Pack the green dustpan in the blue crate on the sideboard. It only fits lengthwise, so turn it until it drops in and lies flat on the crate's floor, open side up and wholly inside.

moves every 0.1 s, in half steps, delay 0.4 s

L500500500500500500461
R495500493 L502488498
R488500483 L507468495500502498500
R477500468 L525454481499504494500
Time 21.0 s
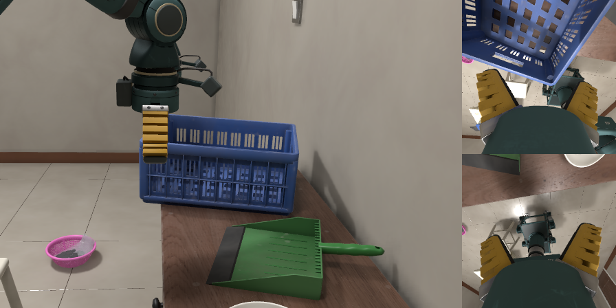C519 R479559422500600500516500401087e416475377 L467569544500600500516500401087e395484518

R467500456 L552452463498508491500
R469500456 L571468449498510491500
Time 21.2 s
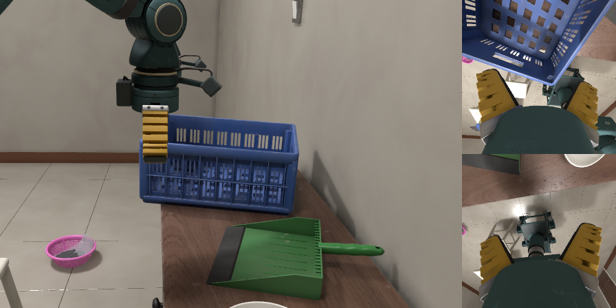C519 R479559422500600500516500401087e416475377 L467569544500600500516500401087e395484518

R479500466 L583490443500508492500
R488500481 L585506443500508490500
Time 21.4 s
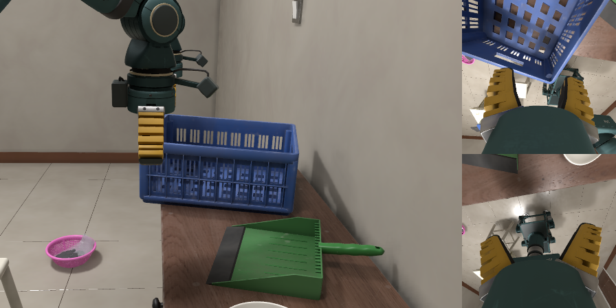C519 R477559420500600500516500401087e415475375 L468565543501600500515500401055e394483517

R494500492 L585516442498508489500
L585520442498508489500
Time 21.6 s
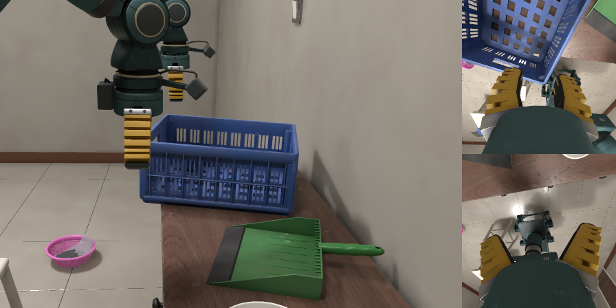C519 R473559414500600500516500401087e411473372 L475560538505600499511499401049e395483516

L583522441500508490500
L583524443500508490500
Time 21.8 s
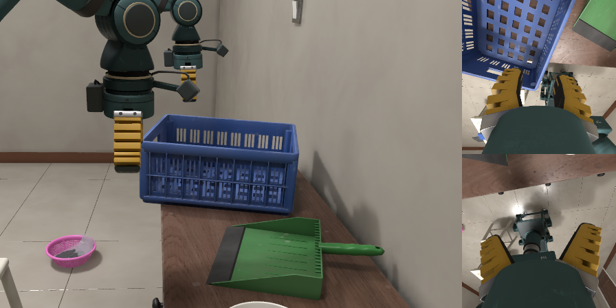C519 R471559411500600500516500401087e408472370 L484559531508600499509498400049e400485514

L583524441501510488500
L583530443501510488500
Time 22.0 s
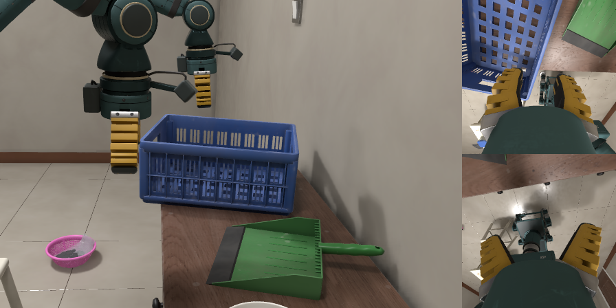C519 R470559411500600500516500401087e407472369 L496562523512599498504497400049e410490511

L580540445501508488500
L572554453501508488500
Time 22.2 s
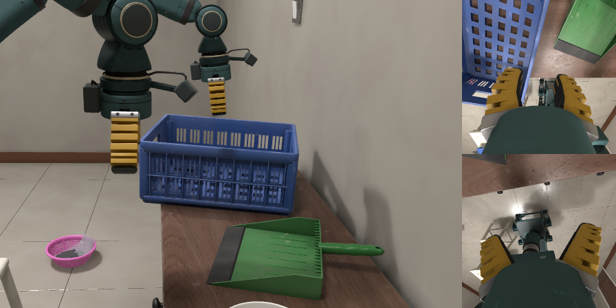C519 R471559411500600500516500401087e407472369 L503564518515599498502497400049e413493510

L566566455501508488500
L553580465500508490500
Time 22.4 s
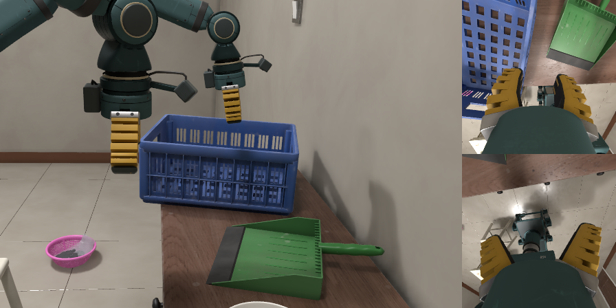C519 R470559411500600500516500401087e408472369 L514567510520598497497497400049e423501505

L539590474500508490500
L526598483503508488500
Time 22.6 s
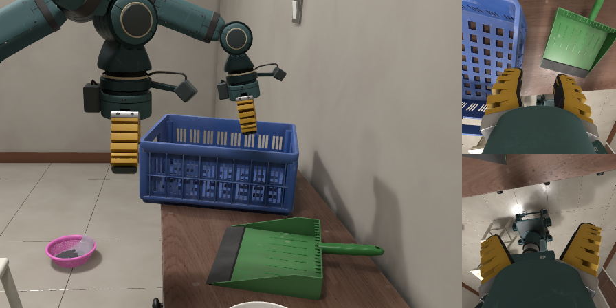C519 R471559411500600500516500401087e408472369 L521571506522597496495498400049e426504503

L514602491503508488500
L506588499500506492500
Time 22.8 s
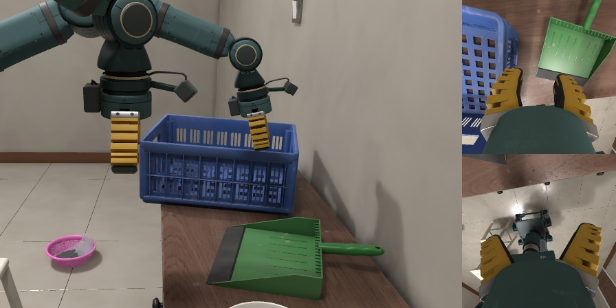C519 R471559411500600500516500401087e408472369 L527579501526596496492498400049e431511500

L502568502
L500540502
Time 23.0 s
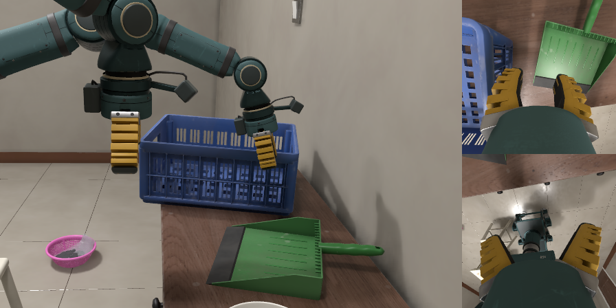C519 R471559411500600500516500401087e408472369 L531589499529596495488499401049e435518499

hold
hold
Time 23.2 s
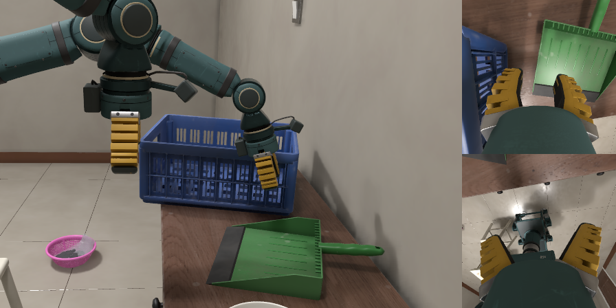C519 R471559411500600500516500401087e408472369 L533600498532594495486500401049e437523498

hold
hold
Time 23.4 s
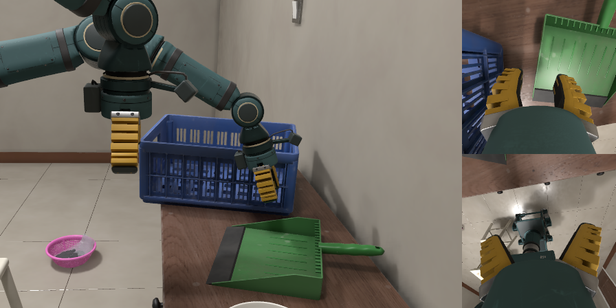C519 R471559411500600500516500401087e408472369 L533607498533594494485499401049e438528499

L502520502500500498500
L503542503502500498491
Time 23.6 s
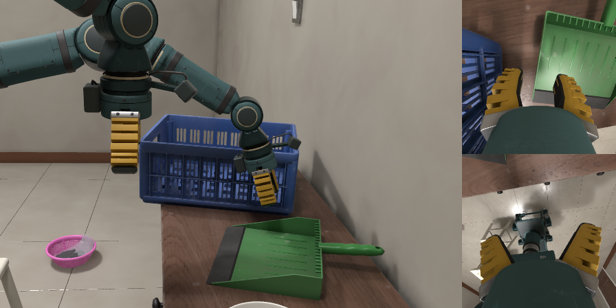C519 R470559411500600500516500401087e408472369 L533607498533594494485500401049e438529499

L503564503
L502572500500500500481
L500562502
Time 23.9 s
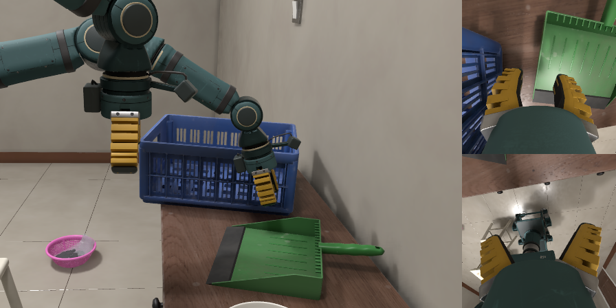C519 R471559411500600500516500401087e408472369 L533607498533594495485500401049e438529499

L500540500
L500518500
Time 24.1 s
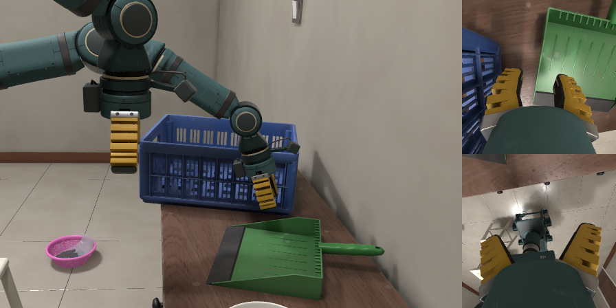C519 R470559411500600500516500401087e408472369 L533612498534594495485500401049e439531499

hold
hold
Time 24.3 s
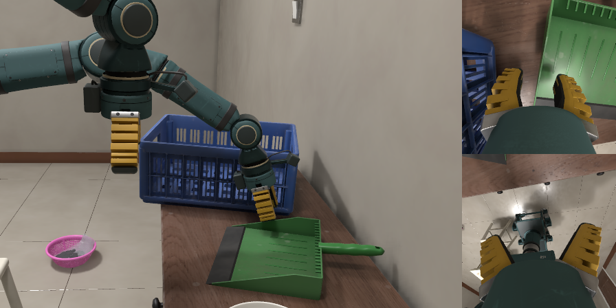C519 R471559411500600500516500401087e408472369 L533622498534594495485500401048e441539498

L500500500500500500468
hold
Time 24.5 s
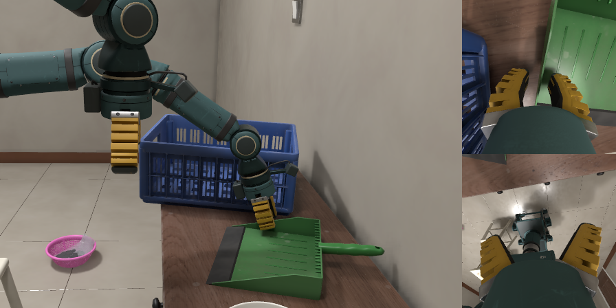C519 R471559411500600500516500401087e408472369 L533625498534594495485500401032e441541498

hold
hold
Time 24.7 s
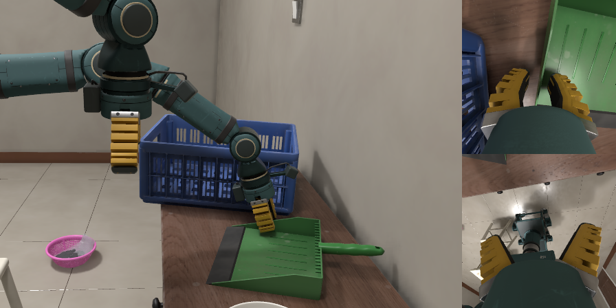C519 R471559411500600500516500401087e408472369 L533625499534594495485500401032e441541498

L498502500
L484502496
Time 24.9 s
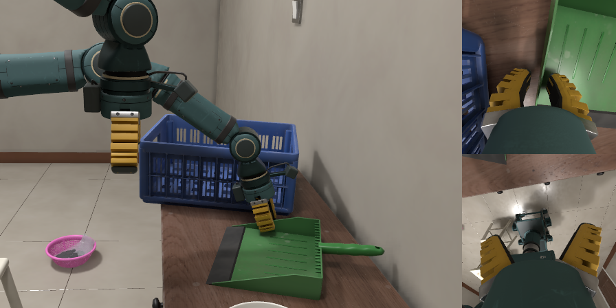C519 R471559411500600500516500401087e408472369 L533625499534594495485500401018e441541498

L464502494
L439502490
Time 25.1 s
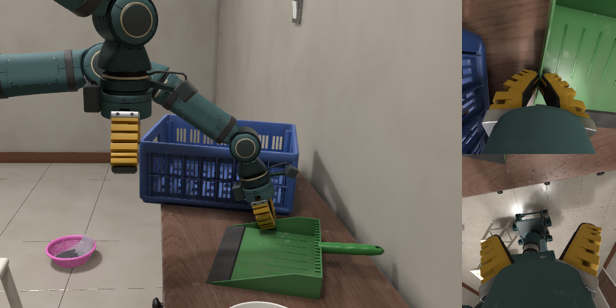C519 R470559411500600500516500401087e408472369 L533625499534594495485500401001e441541498

L421502488
L407502485
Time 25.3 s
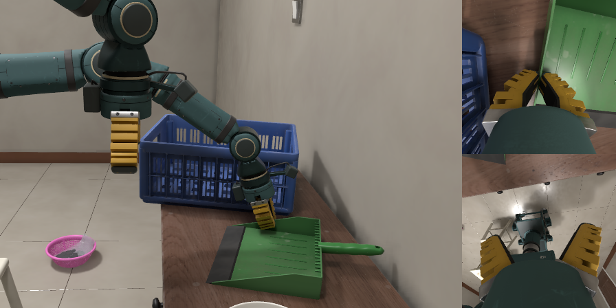C519 R471559411500600500516500401087e408472369 L533625499534594495485500401001e441541498

L397502485
L399502485
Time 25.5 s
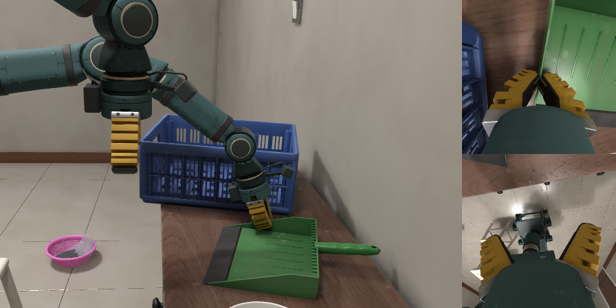C519 R471559411500600500516500401087e408472369 L528625498535594495485501401001e439531500

L409502485
L433502489
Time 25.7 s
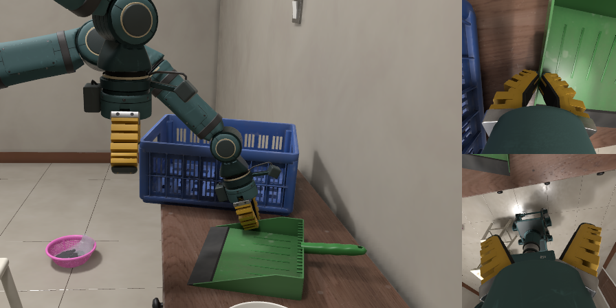C519 R471559411500600500516500401087e408472369 L519625496535594495485500401001e436522501

L455502492
L478500497
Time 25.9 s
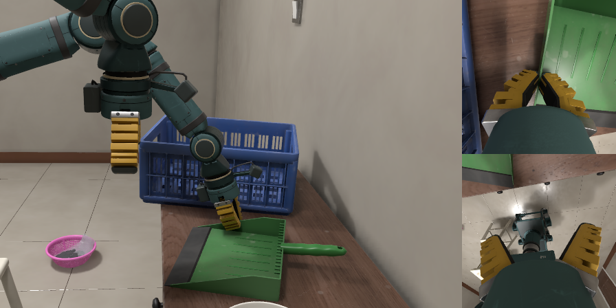C519 R471559411500600500516500401087e408472369 L510625495535594495485501401001e434518500

L494500499
hold
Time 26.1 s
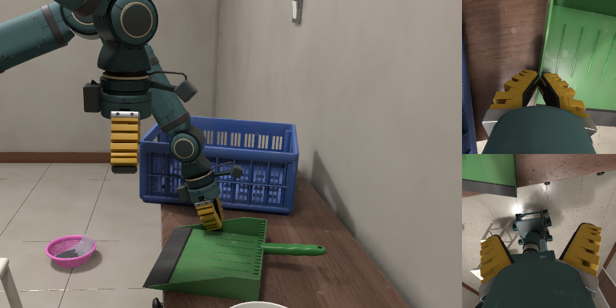C519 R471559411500600500516500401087e408472369 L500625493535594495486500401001e432512499

hold
hold
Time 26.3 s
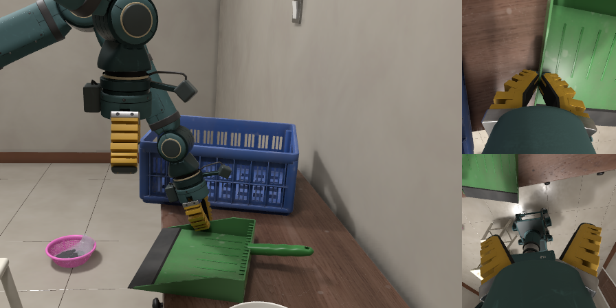C519 R471559411500600500516500401087e408472369 L495625492535594495486500401001e431509498

hold
hold
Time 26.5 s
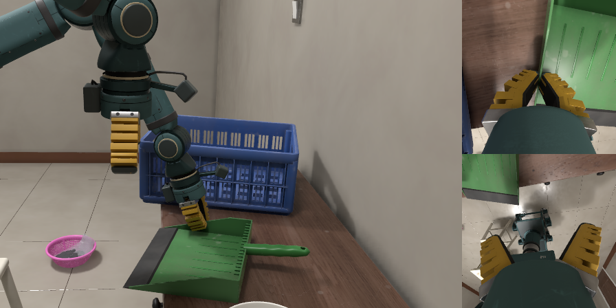C519 R471559411500600500516500401087e408472369 L494625492534594495485500401001e430509498

hold
L502502498500500500522
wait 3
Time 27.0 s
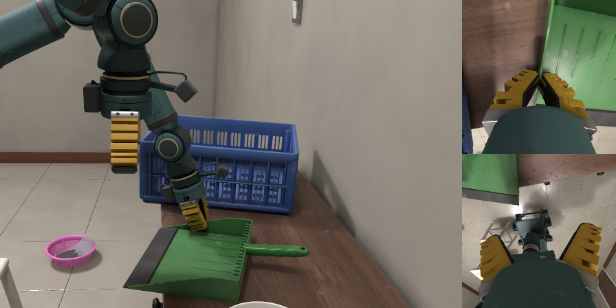C519 R471559411500600500516500401087e408472369 L494625492534594495485500401001e430509498

L500500500
hold
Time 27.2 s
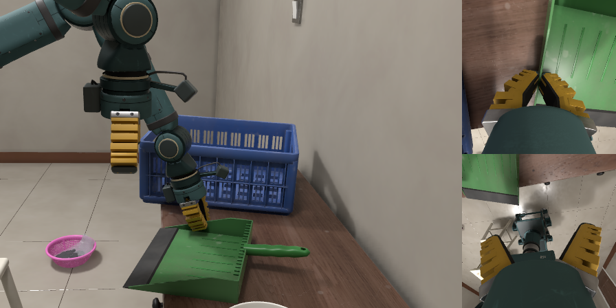C519 R470559411500600500516500401087e408472369 L494625492534594495485500401001e431509498

L500488500500500500518
L502470498
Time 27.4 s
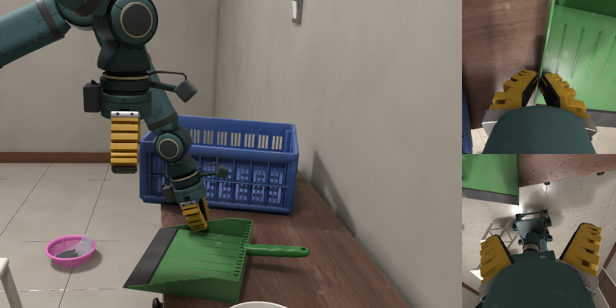C519 R471559411500600500516500401087e408472369 L494625492534594495485500401016e431509498

L508456492498492500500
L516450485496476501500
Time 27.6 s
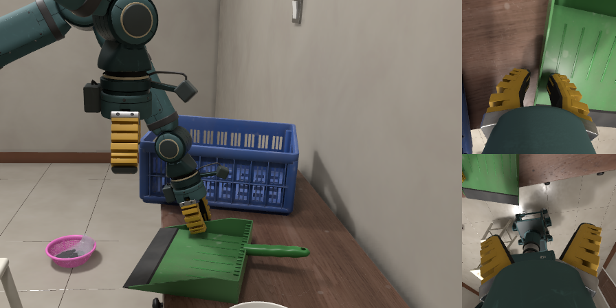C519 R471559411500600500516500401087e408472369 L494625492534594495485500401030e431509498

L521454482491460502500
L523466481489454504500
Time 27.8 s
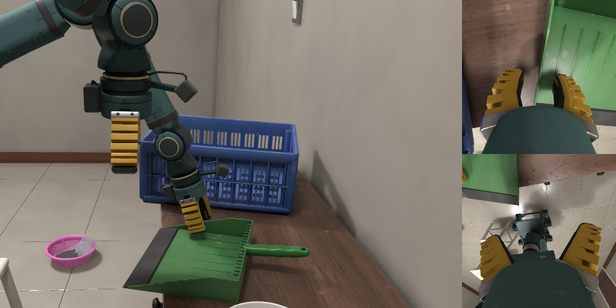C519 R471559411500600500516500401087e408472369 L494623492534594495485500401049e430508498

L525476479491450504500
L526482477490450506500
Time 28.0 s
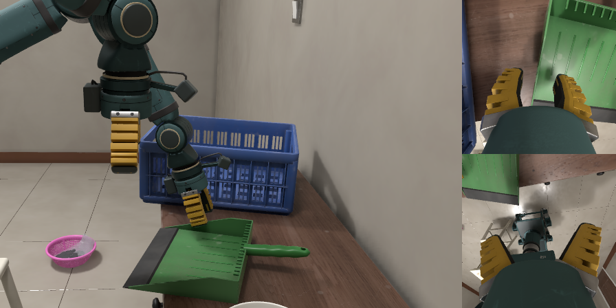C519 R470559411500600500516500401087e408472369 L496616490534594497494499400049e428503495

L529484474490450508500
L528488478490450508500
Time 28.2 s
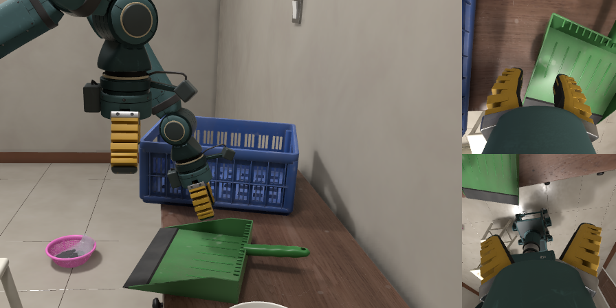C519 R471559411500600500516500401087e408472369 L498613489534594498507495400049e428502493

L528490476490450508500
L529492474490450510500
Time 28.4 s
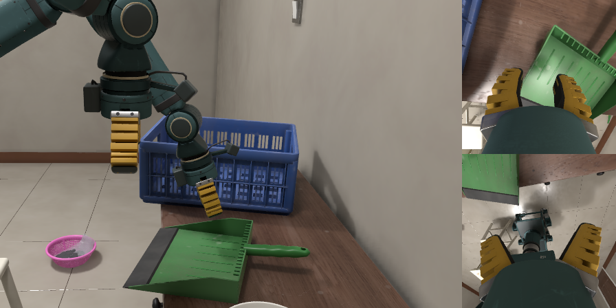C519 R470559411500600500516500401087e408472369 L500611486532595501526492404049e428501487

L529494472491452510500
L531496474491452512500
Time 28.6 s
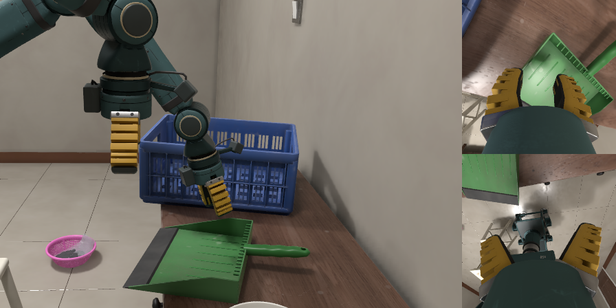C519 R471559411500600500516500401087e408472369 L504609483529596503544489411049e430502481

L531498474491450512500
L529500474491452514500
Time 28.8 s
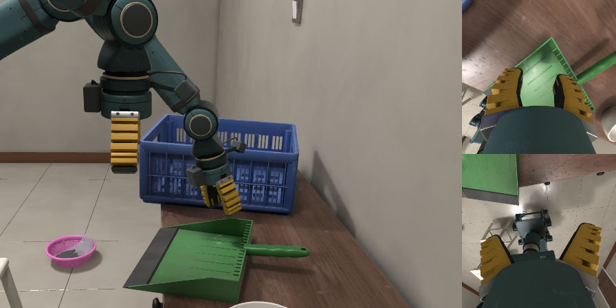C519 R470559411500600500516500401087e408472369 L507608480524597504565488425049e432505474

L529500474491454514500
L530500476490452516500
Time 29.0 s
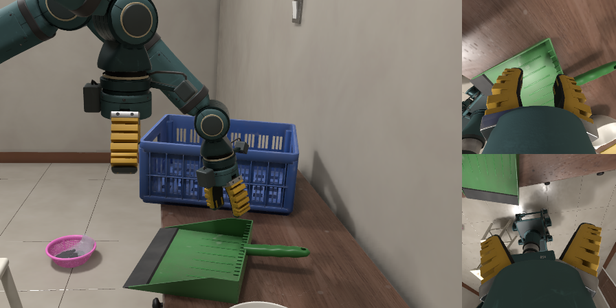C519 R471559411500600500516500401087e408472369 L510607478520598505575488435049e433507472

L528502476493460515500
L528504476496472509500
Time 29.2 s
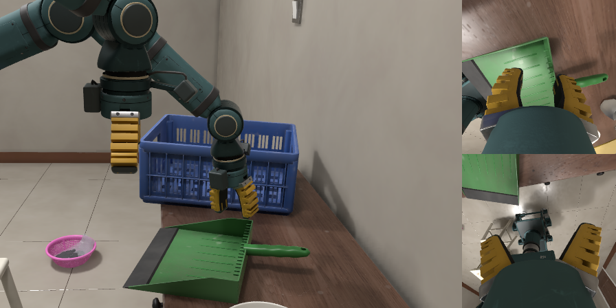C519 R471559411500600500516500401087e408472369 L513607475514599505587490451049e435511468

L521502482497484505500
L508500492
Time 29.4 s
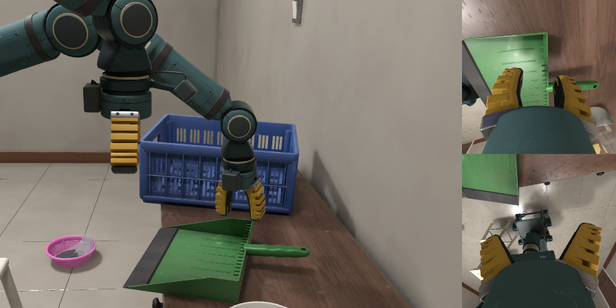C519 R470559411500600500516500401087e408472369 L517607471505600502596496472049e439521465

hold
L500500500
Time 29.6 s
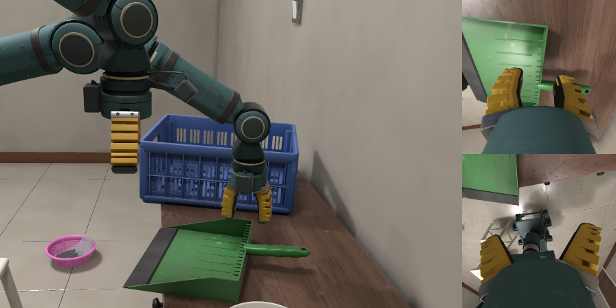C519 R471559411500600500516500401087e408472369 L520607469501600501599499484049e441527465

hold
L500512500
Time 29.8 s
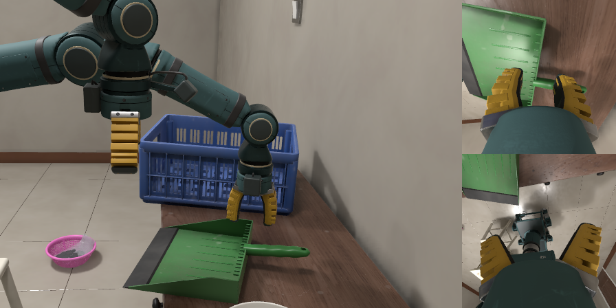C519 R471559411500600500516500401087e408472369 L521607468500600500599500486049e442529465

L498530500
L498550500500500500491
L498568500
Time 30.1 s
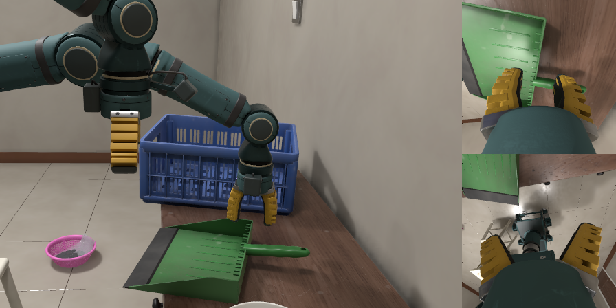C519 R470559411500600500516500401087e408472369 L521607468500600500599500486049e442530465

L500568500500500500481
L500550500
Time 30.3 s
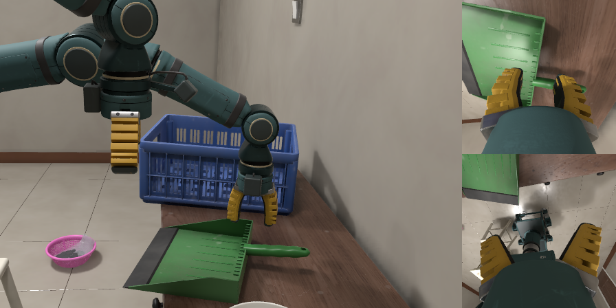C519 R471559411500600500516500401087e408472369 L521608467500600500599500486049e442530465

L500528500
hold
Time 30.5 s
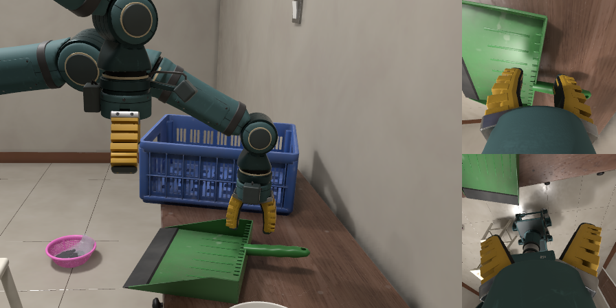C519 R470559411500600500516500401087e408472369 L521613467500600500599500486049e443533465

hold
L500498498500500498468
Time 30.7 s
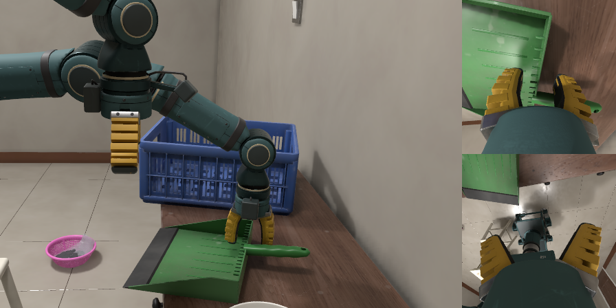C519 R471559411500600500516500401087e408472369 L521623467500600500599500486036e444540465

hold
L500500500
